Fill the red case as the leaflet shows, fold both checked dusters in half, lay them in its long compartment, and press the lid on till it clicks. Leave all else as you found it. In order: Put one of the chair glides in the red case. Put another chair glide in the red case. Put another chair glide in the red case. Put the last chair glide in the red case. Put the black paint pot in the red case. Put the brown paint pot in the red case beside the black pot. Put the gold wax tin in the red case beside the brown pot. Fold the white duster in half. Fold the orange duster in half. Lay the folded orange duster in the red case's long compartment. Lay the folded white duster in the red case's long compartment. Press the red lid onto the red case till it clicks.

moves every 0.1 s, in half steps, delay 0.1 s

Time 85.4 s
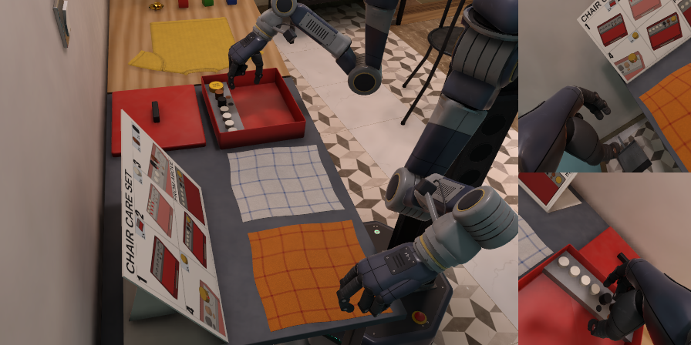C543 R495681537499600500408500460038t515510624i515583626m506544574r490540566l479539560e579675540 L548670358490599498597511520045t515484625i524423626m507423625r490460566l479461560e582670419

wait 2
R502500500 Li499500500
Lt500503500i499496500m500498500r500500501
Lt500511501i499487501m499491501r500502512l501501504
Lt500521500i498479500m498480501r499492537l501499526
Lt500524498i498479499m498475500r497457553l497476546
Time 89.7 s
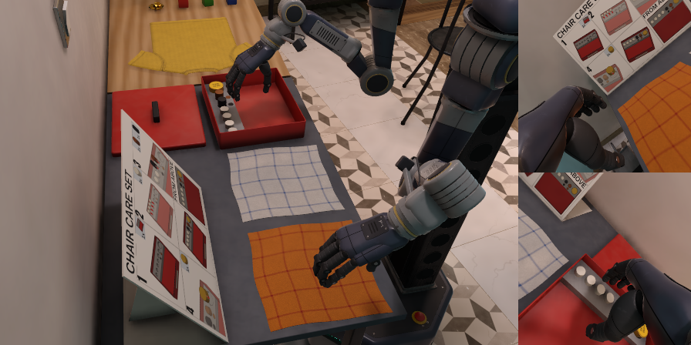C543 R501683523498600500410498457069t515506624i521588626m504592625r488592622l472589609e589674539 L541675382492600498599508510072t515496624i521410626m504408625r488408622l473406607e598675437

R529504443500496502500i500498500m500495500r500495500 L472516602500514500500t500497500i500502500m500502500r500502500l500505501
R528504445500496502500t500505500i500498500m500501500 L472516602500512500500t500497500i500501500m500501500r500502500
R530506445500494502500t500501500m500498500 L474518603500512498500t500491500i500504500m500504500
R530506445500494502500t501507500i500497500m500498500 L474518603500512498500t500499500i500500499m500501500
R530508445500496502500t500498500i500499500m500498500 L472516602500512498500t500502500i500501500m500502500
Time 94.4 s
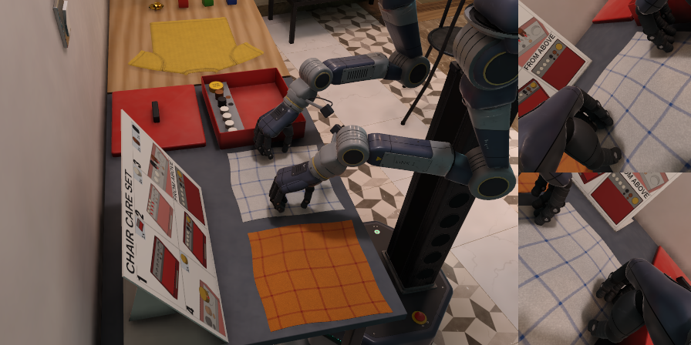C543 R515709495496600500413496451032t515510624i521555626m504558625r488558622l472562610e608670542 L523709450496600499599504484033t515491624i521444627m504442626r488442622l472441609e627671437

Ri500493499m500495500r500495500l500494500 Li500508498m500506500r500505500l500505500
R502508500i500493498m500495500r500495500l500494500 Lm500506499r500505500l500505500
Rm500494500r500494500l500494500 Lm500506499r500505500l500505500
Rm500494500r500494500l500494500 L502510498t501491500m500502499r500506500l501505500
R500508498t501513500i500499499m500499499 Lt501481499i499506498m500502499
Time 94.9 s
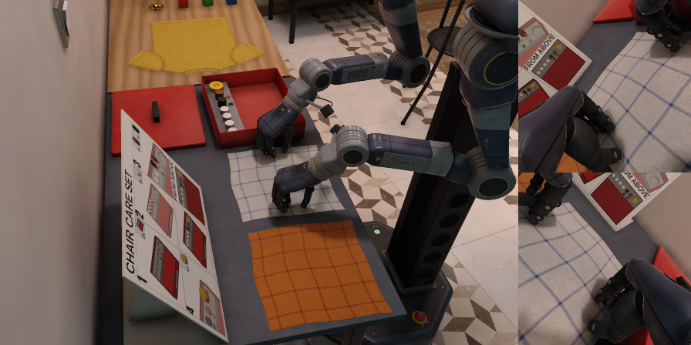C543 R515709495496600500413496451023t515510624i521547625m504550626r488550622l472553610e608670542 L523710450496600499599504484024t514491624i521453625m504451625r488449622l472448609e627671437

Rt501523498i499493497m501497498 Lt502471496i499511495m500504497
R500508500t502533495i498489495m501495497 L498508500t503465493i498513494m501507497l500501500
Rt503535493i498489495m501494497 Lt503466493i498508496m501507498
R496502499500500500500t501505500i500506502m499500501 L496502499500500500500i499503499m500506499
Rt501507500i500504502m499501501 Lt502481494i499505497
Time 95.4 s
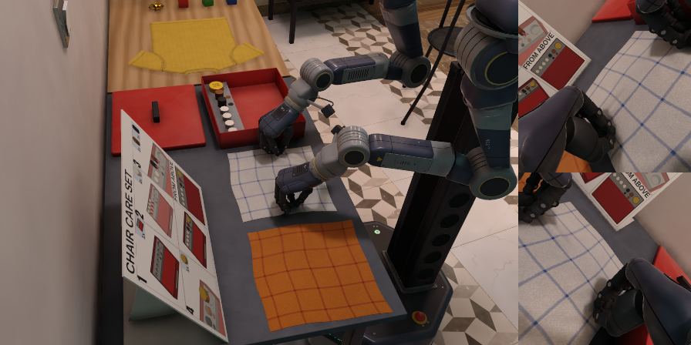C543 R515710495496600500413497451000t515531622i521539621m505544623r488547622l472549610e608670542 L524710450496600499599504484000t515469622i521460622m505458622r488453622l472451609e627671437

Rt502514497i499497499m500498500 Lt503481494i499507496m500502499
Rt503524492i498490495m501495497
Rt503522492m501494497 Lt503481494
Rt503519493m500496498
L500500500
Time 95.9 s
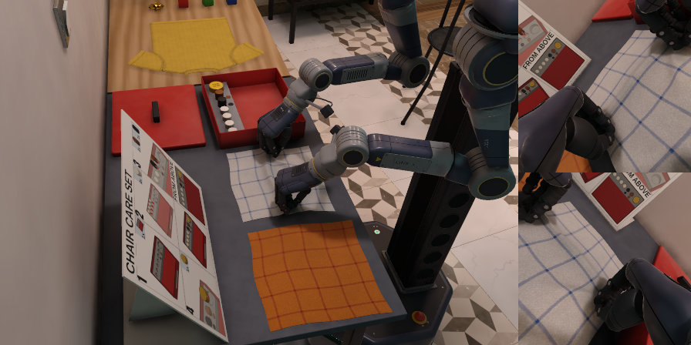C543 R515710495496600500413497451000t515537622i521544623m505543623r488547622l472549610e608670542 L523710450497600499599503485000t515466622i521458623m505458623r488453622l472451609e627671437

R500496500t503518493 L502490502t502489497i500501499m500495501r499495501l498495501
R500490500498500502500t503518493 L505476505502500502500t501505501i501484503m498477505r499486501l497483502
R500490500t503518493 L505474505t500518502i501468503m498467503r499469502l499475501
R502492500 L503482503t500521502i500472502m500470501r500477500l501476499
R502492500 L502488500i499481500r501487499
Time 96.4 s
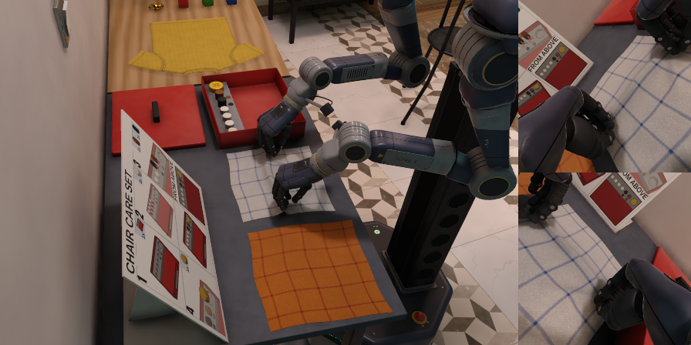C543 R515708495496600499413496451000t514538622i522545624m504543623r488547622l472549610e608670542 L524706451495600499599504485024t515474624i522436626m503433626r486432624l470432611e627671437

R500492500 Li499491499r501494498l502491498
Ri498492496m501500498r500504500l500504500 L502496500
Li500497500r500496499
Rt502512496i498495497m500501499 L502500500
Rt501502499i500498499m499502501 L500504500
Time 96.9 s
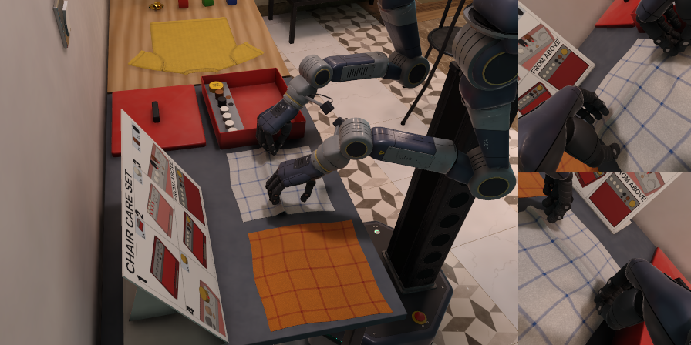C543 R515707495496600499413496451000t514539622i521547624m505546623r488550622l472553610e608670542 L524705451496600499599504485048t515485624i521422625m504422625r487422622l472419609e627671437

Rt501495501i501502500m499503501 L500506500
L502508500
Rm500502501 L502510500
Rt501505498i499497499m500499500 L502512500
Rt500498501i500502501m500502501 L502512500
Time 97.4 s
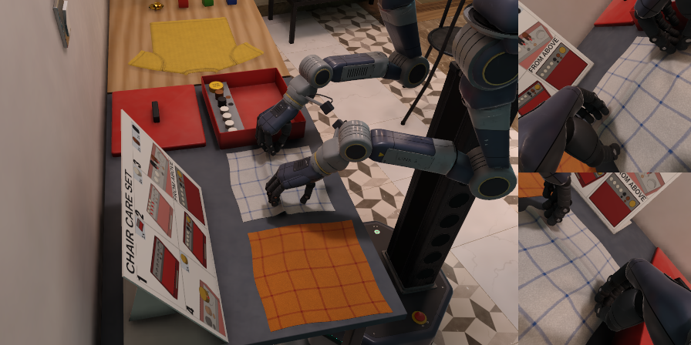C543 R515707495496600499413496451000t515535623i521549624m504549625r488551622l472553610e608670542 L524707451496600499599504485048t515485624i521422625m504422625r487421621l472419609e627670437

Rt499500502 L502510500
Rt500500502i500502501m500502501
Rt500504501
Rt500506500 L502500500
Rt500506500
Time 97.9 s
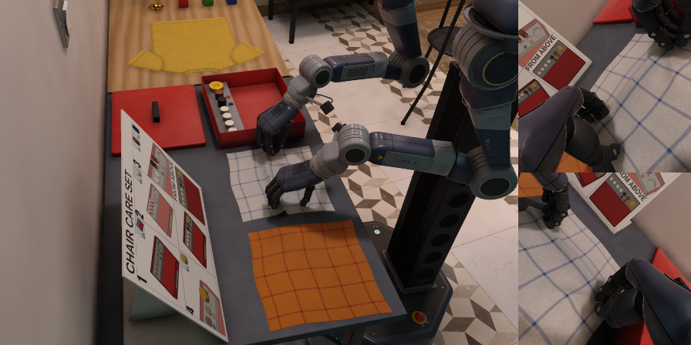C543 R515707495496600499413496451000t515537624i521551625m504551626r488551622l472553610e608670542 L524709451496600499599504485048t515485624i521422625m504422625r487421621l472419609e628670437

Rt500505500i500499500
Rt501511496i499494497m501497498
Rt502517493i499490496m501495498
Rt502519492i499489495m501495497 L502500502
Rt502514494i499491496m500497498
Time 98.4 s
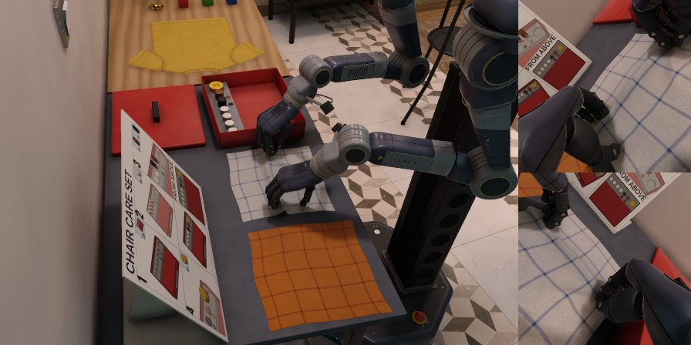C543 R515707495496600499413496451000t514543624i521551626m504549625r488551622l472553610e608670542 L524709451496600499599504485048t515485624i521422625m504422625r487421621l472419609e628670437

Rt501504499i500496499m500499500
Rt501500499i500498499m499500500
hold
Rt500501499 L502500500
L502502500
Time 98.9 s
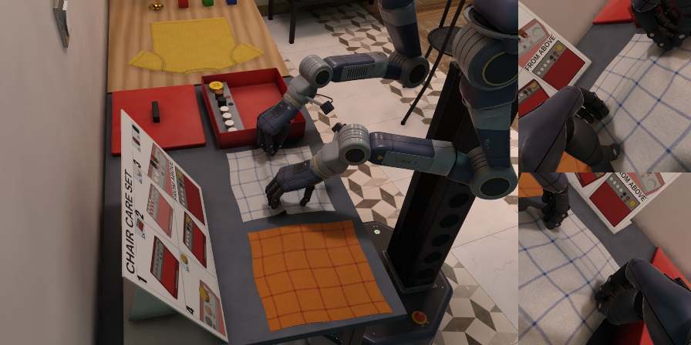C543 R515707495496600499413496451000t515541623i521551625m504550625r488551622l472553610e608670542 L524709451496600499599504485048t515485624i521422625m504422625r487421621l472419609e628670437

L502504500
L502506500
L502506500
Rt501503499 L502508500
hold
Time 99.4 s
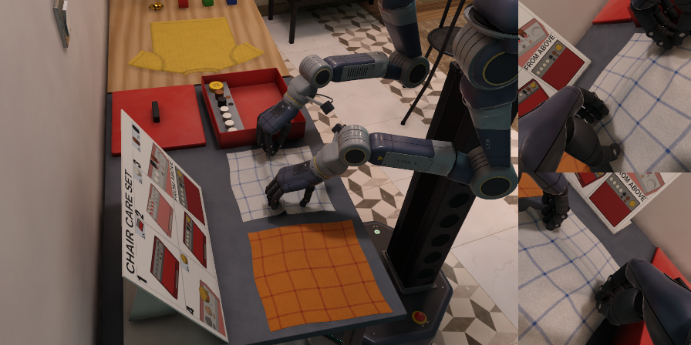C543 R515707495496600499413496451000t514541623i521551625m504550625r488551622l472553610e608670542 L524709451496600499599504485049t514485624i521422625m504422625r487421621l472419609e628670437

Lt501499501
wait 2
Lt501495500i500505500m500505500r500505500l500506500
hold
L502506498i500505500m500505500r500505500l500506500
Lt501495500i500505500m500505500r500505500l500506500
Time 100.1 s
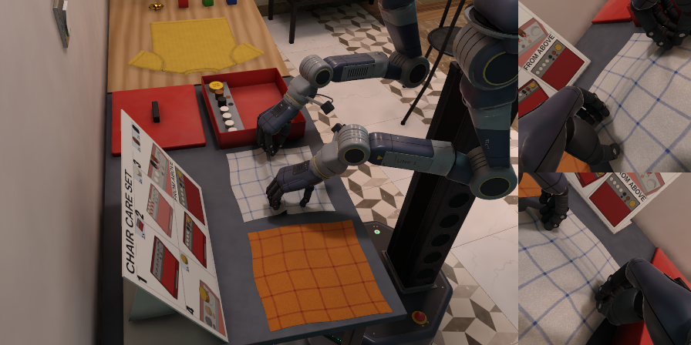C543 R515707495496600499413496451000t514541623i522551625m504550625r488551622l472553610e608670542 L524709451496600499599504485043t515484625i521426625m504426625r487426621l472425609e627670437

Lt500495500i500505500m500505500r500505500l500506500
Li500505500m500505500r500505500l500506500
Lt500494500i500505500m500505500r500505500l500505500
Rt501503500i499497499 Lt500498500i500506500m500506500r500505500l500505500
Li500506500m500506500r500505500l500505500
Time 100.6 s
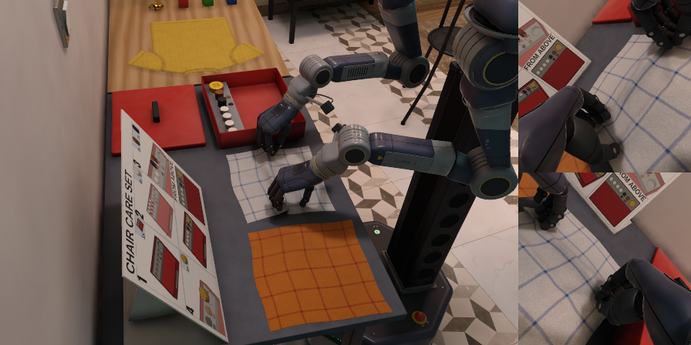C543 R515707495496600499413496451000t514541623i521551625m504550625r488551622l472553610e608670542 L524709451496600499599504485037t515484625i521433626m504432626r487433621l472434609e628670437

Li500506500m500506500r500505500l500505500
Li500507500m500506500r500505500l500505500
Li500507500m500506500r500505500l500505500
Rt501503499 Li500507499m500506499r500505500l500505500
Ri500497499 Li500508499m500506499r500505500l501505500
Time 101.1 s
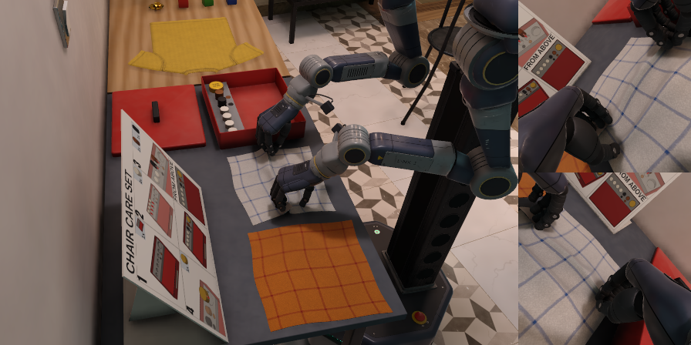C543 R515707495496600499413496451000t514542624i521551625m504550625r488551622l472553610e608670542 L524709451496600499599504485028t515484625i521441626m504441626r487441622l472441609e628670437

Li500507499m500506499r500505500l501505500
Li500506499m500505500r500505500l500505500
Rt501505498i499494498m501497499r500496500l501497500 Li500506499m500504500r500505500l500505500
Rt502514494i499489496m501494498l501496500 L502508500i500505499m500504500r500505500l500505500
Rt503523490i498484494m501492497 Lm500505500r500505500
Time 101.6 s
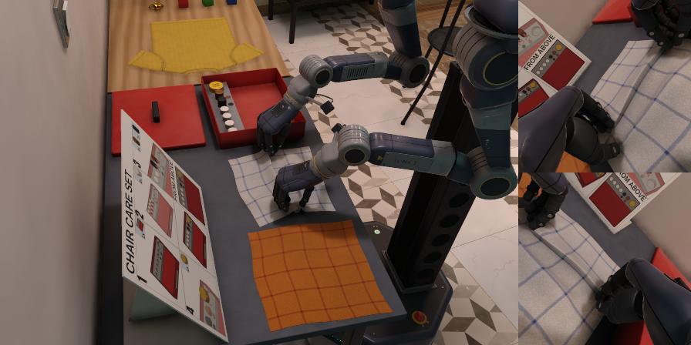C543 R515707495496600499413496451000t514542624i521551625m504549625r488549622l472551610e608670542 L524709451496600499599504485020t515484625i521449625m504449625r487449622l472449609e628670437

Rt504524490l500498499 Li500504499r500504500
Rt503522490 Lt501488499i499500500m500500499r500503500
Rt503520490m501493496 L502506498t502477496i499505498m500502498
Rt501502500i496501500m500500499r500504500l500504500 Lt503468493i498510496m500504497
Rt500499500i496503501m500501500 Lt503467491i499513495m500507498
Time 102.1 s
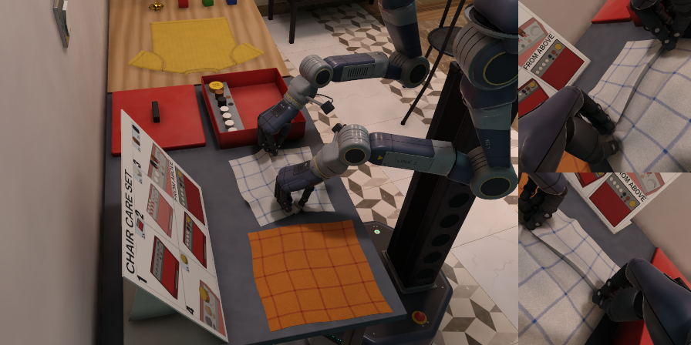C543 R515707495496600499413496451000t515547622i524546624m505549625r488548622l472550609e608670542 L524710451496600499599504485001t516469623i520454624m504452624r487453622l472451609e628670437

Rt501505498i496497499m499496499r500499500l500499500 L500504500
Rt504515493i497489495m500492497 L500506500t502477492i500513494m501506498
Rt505521490i498485493m501490495 Lt503476492m501506498
hold
Lt502475491
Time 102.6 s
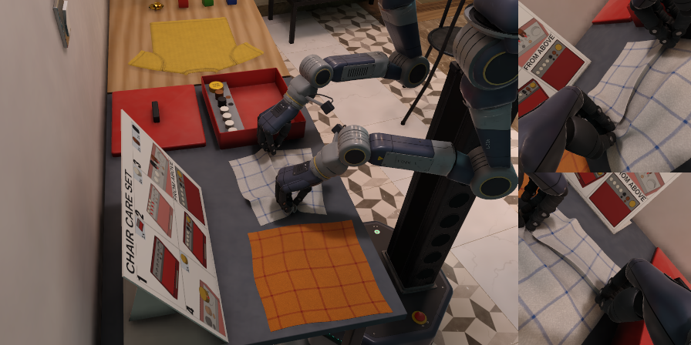C543 R515707495496600499413496451000t511547622i519547624m503550626r488547622l472549609e608670542 L524710451495600499599505485000t516468624i522453625m504456624r487453622l472451609e628670437

Ri500487494
Rm501490495
hold
L500506498
L497506495500500498500
L495504495
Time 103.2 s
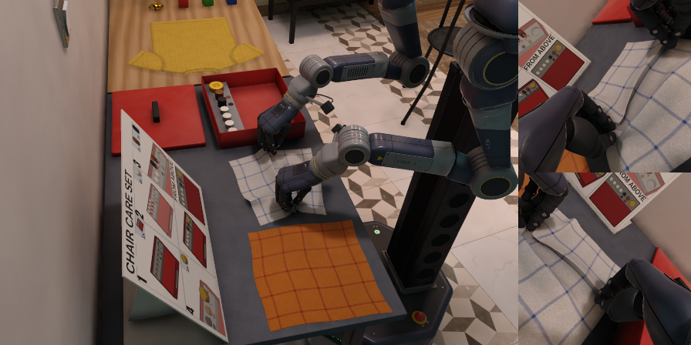C543 R515707495496600499413496451000t512548622i521546624m502549626r488547622l472549609e608670542 L524710451496600499599504484000t517468624i523453625m504456624r487453622l472451609e627671437

L497502495
L497500495
hold
L498498498
L500498500
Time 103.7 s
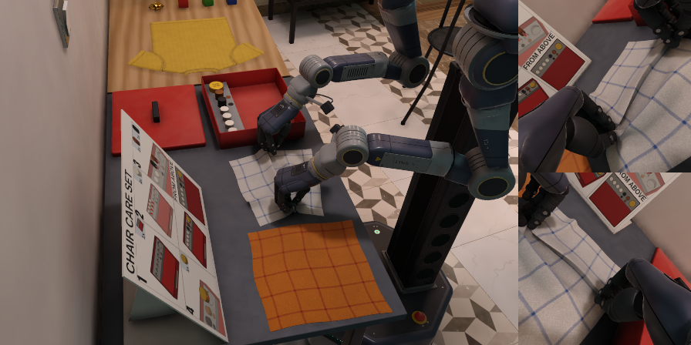C543 R515707495496600499413496451000t512548622i521546624m502549626r488547622l472549609e608670542 L523709450496600499599503484000t517467624i523453625m504457624r487453622l472451609e627671437

L500498500
hold
L500496500
L500490500t501476491m501503498
R502494500 L502484500
R502486500 L502480500
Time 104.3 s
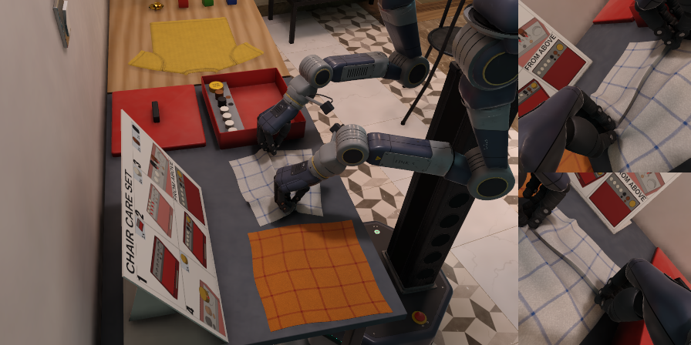C543 R515707495496600499413496451000t512548622i521546624m502549626r488547622l472549609e608670542 L523708450496600499599504485000t517466624i523453625m504457624r487453622l472451609e626671437

R502478500 L502476502
R502474500 L502474502
R502474500 L502474500
R502476500t504503499i500499499m502499498r500504500l500504500 L502474500
R502480500t503499500i500502500m502500498 L502480500
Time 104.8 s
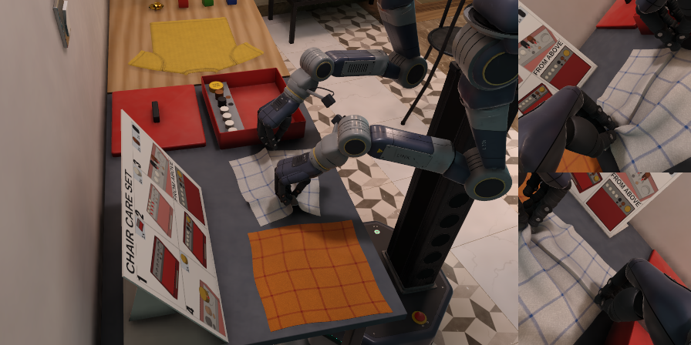C543 R515701495496600499413496451000t512547622i521546624m502549626r488547622l472549609e606671542 L523701450496600499599504484000t517466624i523452625m504456624r487453622l472451609e625671437

Rt502496501i501503501m502501499 L500490500
Rt502498500
Rt502498500
Rt501498500m500499500
Ri501500500
R504516501t501494501i501503501m499502500r499503500l499503501 L502522500
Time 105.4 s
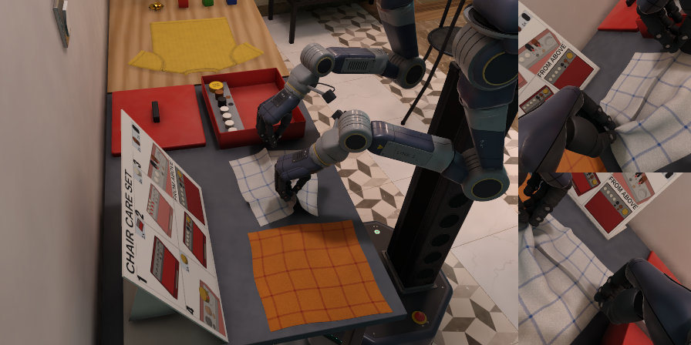C543 R515699495496600499413496451000t513546622i522550625m504551626r488551622l472553609e606671542 L523699450496600499599504484000t517466624i523452625m504456624r487453622l472451609e624672437

R508544502t500483502i502514502m499510501r499512501l498511502 L502558500
R510542502t500472502i501526502m498522502r500523501l499520501 L502556500
R506512501t500473501i500527500m500522500r500525500l501522500
R502492500t501483500i499518499m501514499r501517499 L504500499
R500490498t501493500i498507498m502509498l501510499 L502494500
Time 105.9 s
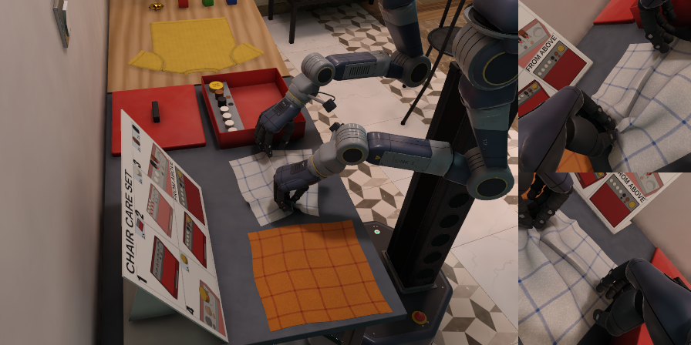C543 R516705495496600499413496451041t513518624i524575627m502572627r487575623l471574610e609670542 L523708450496600499599504484000t518465624i523452625m504457624r487453622l472451609e626671437

Rl501505499 L502494500
R502498500
R502500502i499500500
R502502502t501501501
R502506500
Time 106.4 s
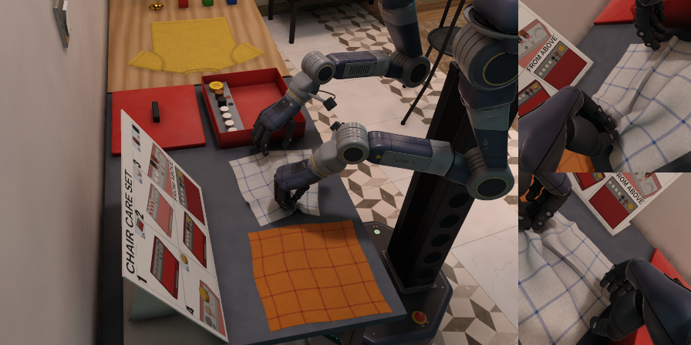C543 R516705495496600499413496451049t514514624i522579626m504579625r488579622l473581609e608670542 L523707450496600499599504484000t518465624i523452625m504457624r487453622l472451609e626671437

R502508500
R502510500
R502510500
R502510500
R502510500
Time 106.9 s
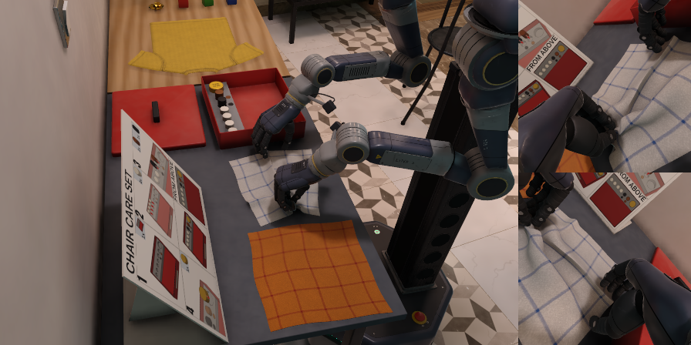C543 R516707495496600499413496451048t515515625i521579626m504579625r488579622l473581609e609670542 L523707450496600499599504484000t518465624i523452625m504457624r487453622l472451609e626671437

R502506500
hold
hold
R502500500
R502502500
R502504500
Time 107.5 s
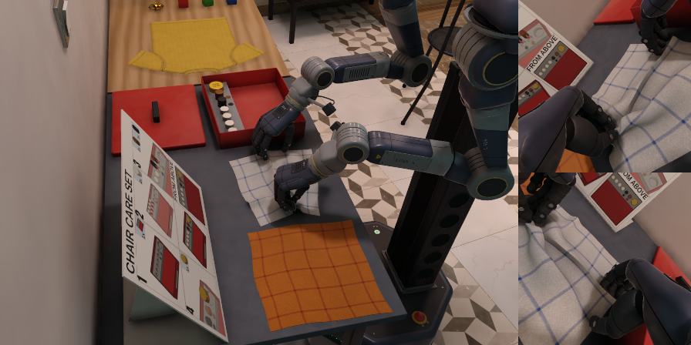C543 R516709495496600499413496451048t515515625i521579626m504579625r488579622l473581609e609669542 L523707450496600499599504484000t518465624i523452625m504457624r487453622l472451609e626671437

hold
R500502500
R500504500
R502504500
hold
hold
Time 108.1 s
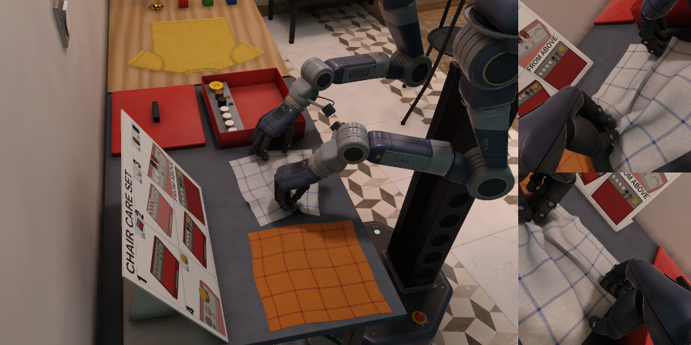C543 R516709495496600499413496451049t515515625i521579626m504579625r488579622l473581609e609669542 L523707450496600499599504484000t518465624i523452625m504457624r487453622l472451609e626671437

Rt501505500i500495500m500495500r500495500l500495500
hold
R502506500i500494500m500495500r500495500l500495500
Rt500505500i500494500m500495500r500495500l500495500
Ri500494500m500495500r500495500l500495500
Rt500506500i500494500m500495500r500495500l500495500
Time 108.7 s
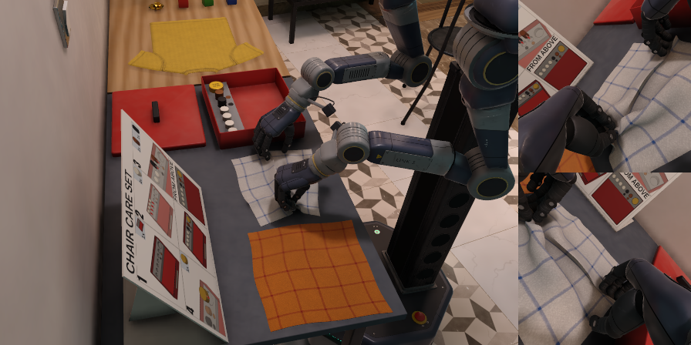C543 R516709495496600499413496451039t514516625i521570626m504571625r488571622l473573609e609669542 L523707450496600499599504484000t518465624i523452625m504457624r487453622l472451609e626671437

R500504500t501507500i500494500m500495500r500495500l500495500
R500504500500502502500i500494500m500495500r500495500l500495500
Rt501502500i500494500m500495500r500495500l500495500
Ri500494500m500495500r500494500l500495500
Ri500494500m500495500r500494500l500495500
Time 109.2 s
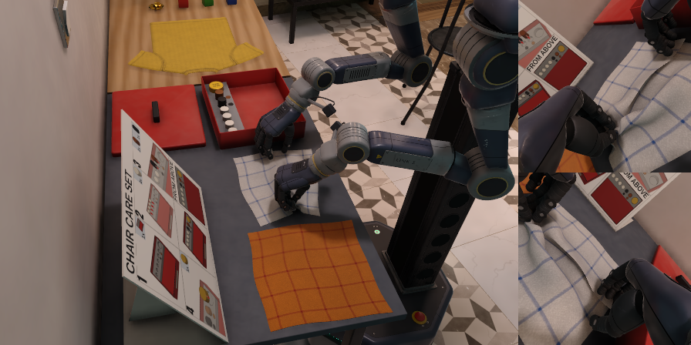C543 R516709495496600499412496452031t514516625i521561626m504563625r488563622l472565609e609669542 L523707450496600499599504484000t518465624i523452625m504457624r487453622l472451609e626671437

R500506500t501503499i500493499m500495500r500494500l500495500
Ri500493499m500495500r500494500l500495500
Ri500494500m500495500r500494500l500495500
Ri500496500m500495500r500494500l500495500
Ri500495500m500494500r500494500l500495500
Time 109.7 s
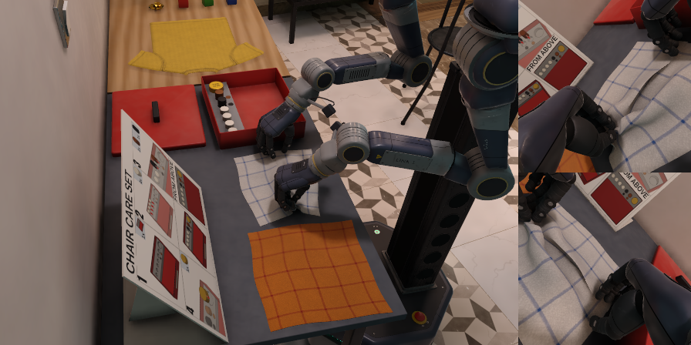C543 R516709495496600499413496452024t514516624i521553626m504557626r488554622l472558609e609669542 L523707450496600499599504484000t518465624i523452625m504457624r487453622l472451609e626671437

Ri500494499m500494500r500494500l500495500
Rm500496499r500495499l501495500
Rt501515498i499495498m500495498l501494500
R505508503t502525495i498491496m501492496
Rt502531492i498489495m501491496r500499500
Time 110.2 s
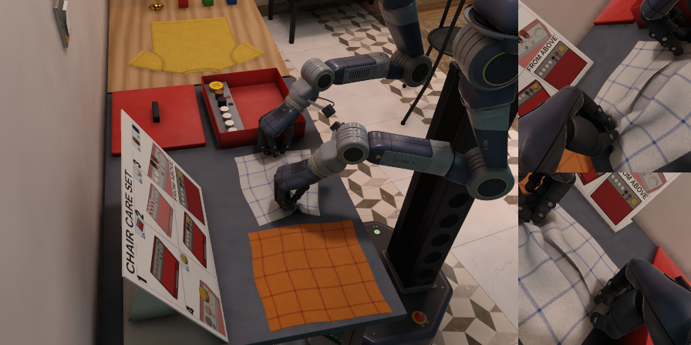C543 R516709495495600499413495452004t516528623i520542623m504552625r488547621l473550609e610669542 L523707450496600499599504484000t518465624i523452625m504457624r487453622l472451609e626671437

Rt502524493i499492496m501491497
Rt502522493m500493498
R500502500m500495499
Rt503518494m500495499
hold
Rt504518493
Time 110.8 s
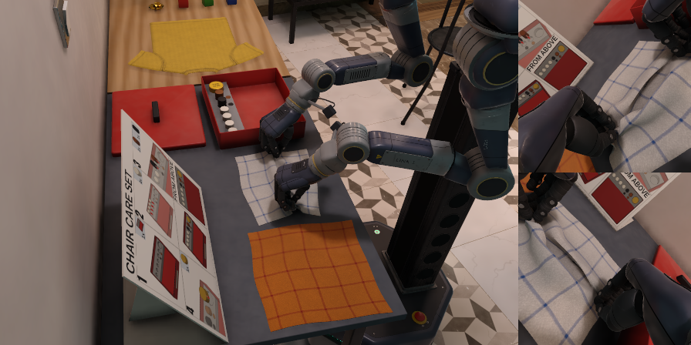C543 R516710495496600499412496452000t514538622i521544624m504544624r488547621l473549609e610669542 L523707450496600499599504484000t518465624i523452625m504457624r487453622l472451609e626671437

R496502501t504519493
R492502500500498500500 L500502500
R488500499
hold
R498498500
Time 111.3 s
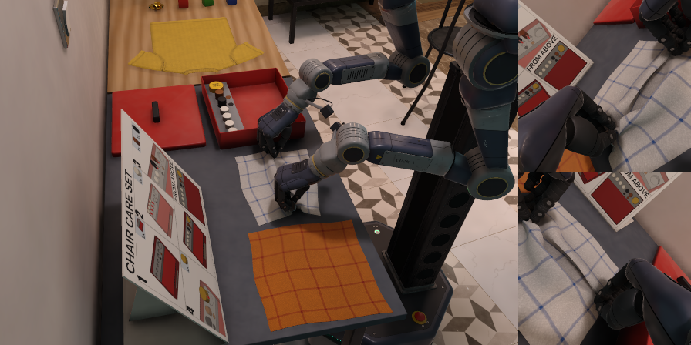C543 R514710495496600499413496451000t514539622i521545624m504543624r488547621l473549609e608670542 L523708450496600499599504484000t518465624i523452625m504457624r487453622l472451609e626671437

R500496500i498488494 L502500500
R500496500
R500496500
hold
R502496500
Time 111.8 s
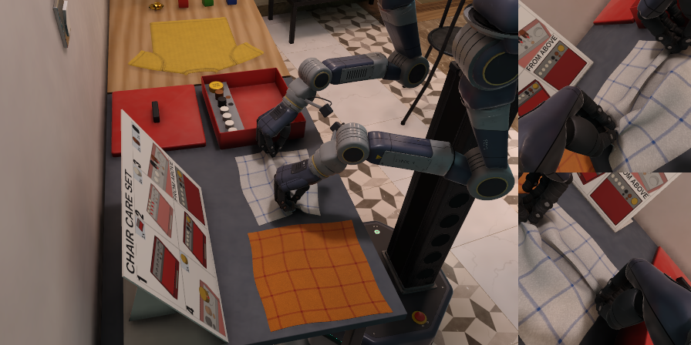C543 R514709495496600499413496451000t514539622i520546624m504544624r488547621l473549609e608670542 L523708450496600499599504484000t518465624i523452625m504457624r487453622l472451609e626671437

R502496500
R502492500
R502490500
hold
hold
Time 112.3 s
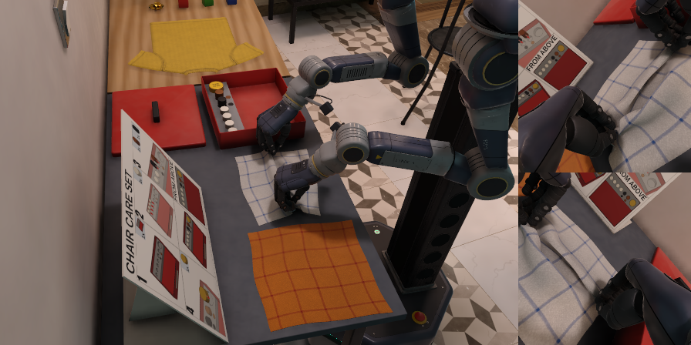C543 R514708495496600499413496451000t514539622i520546624m504544624r488547621l473549609e607670542 L523708450496600499599504484000t518465624i523452625m504457624r487453622l472451609e626671437

R502494500 L512498503
R502488500t503511496i500495497m500502499r499506501l498506501 L522498505
R502486500t502493501i501514502m499518502r499515502l497516502 L525500505
R502488500t501477502i501527502m499532502r498530501l499529501 L526502503
R502490500t501474502i501531501m500527501r500525500 L524502503
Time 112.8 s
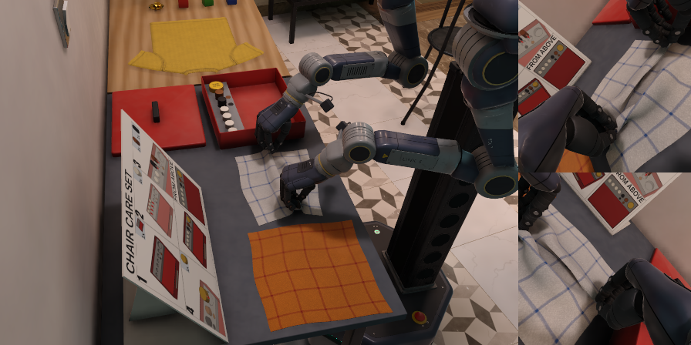C543 R514705495496600499413496451010t515533623i521557626m503560626r486561623l470564611e607670542 L528708451496600499599504484000t518465624i523452625m504457624r487453622l472451609e631669437

R502492500i501522500m501515499r501514499l502514499 L520502504
R500494500t500492500m501508499r501508499l502507498 L512502503
Rt500498500i500503500r501504499l501505499
L502500500
hold
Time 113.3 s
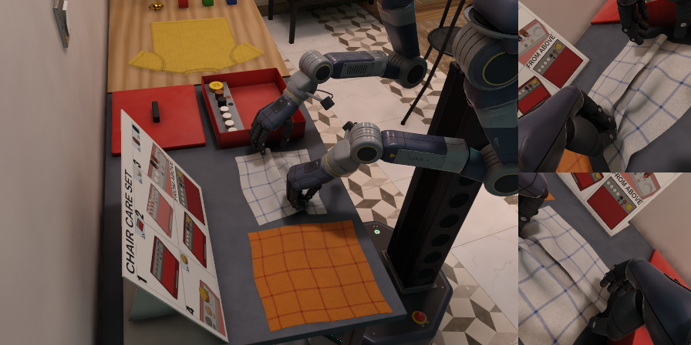C543 R514704495496600499413496451050t515514624i521579626m504579625r488580621l472582610e606671542 L530708451496600499599504484000t517465624i523452625m504457624r487453622l472451609e634668437

hold
R502498500 Lt499487495i498504498m500494501r499492501l498493502
R502496500 Lt498506500i500486502m499477504r499481501l497482502
R502494500 Lt498519501i499472501m500468502r499472500l500470500
R502494500 L502498500t499525501i499474500r500480500
R502496500 L502496500t499519501i498482499m501486498r502490499
R502496500 L502494500t500511500i499491499m500492499r501492499l501494499
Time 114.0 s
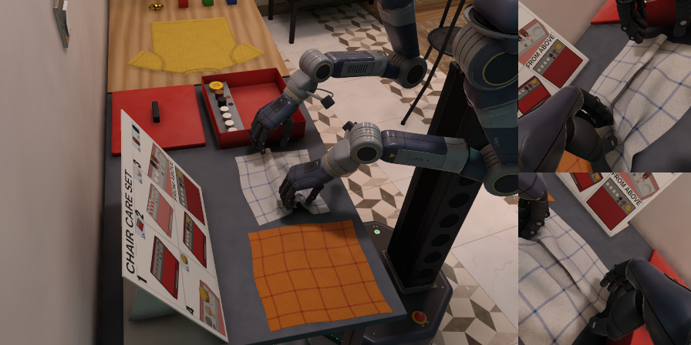C543 R514703495496600499413496451050t515514624i521579626m504579625r488580621l472582610e606671542 L530708451496600499599504484041t515482624i522426626m504426626r486427622l471422610e634668437

R500494500 L502492500t500506500
R496494499 L500486500t500501500i500498500m500497500
R492494500 L498480500t500498500
R488494499 L496474499t500497500
R484496497 L488472499
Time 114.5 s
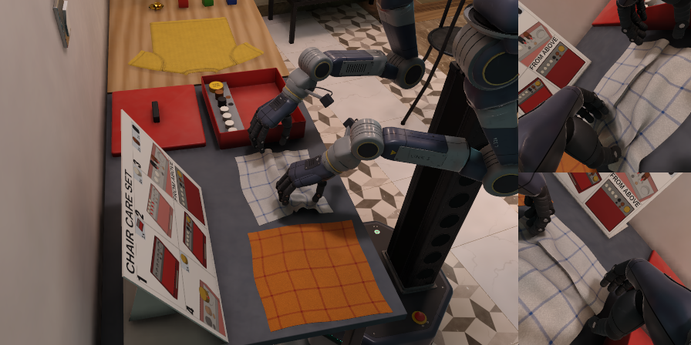C543 R513702495496600499413496451050t515514624i521579626m504579625r488580621l472582610e604671542 L530704451496600499599504484052t515488624i521420626m504420625r487420621l472418609e633668437

R480496496 L476474497
R476496497 L461482492
R472498496 L449492489
R473500494 L449500491
R477498495 L455504492
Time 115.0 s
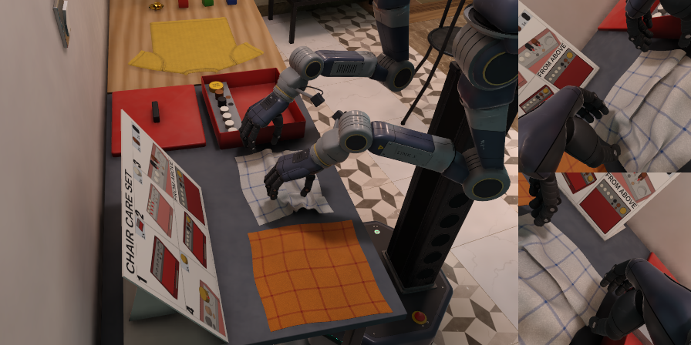C543 R506701493496600499413496451050t515514624i521579626m504579625r488580621l472582610e595674542 L520700450496600499599504485051t515486624i521421626m504420625r487420621l472418609e619673437

R486498497 L475504495
hold
hold
hold
R500512502504502493500t500497500i500503499m500504500r500504500l500503500 L500514498500498492500t500504500i500496500m500496500r500495500l501495500
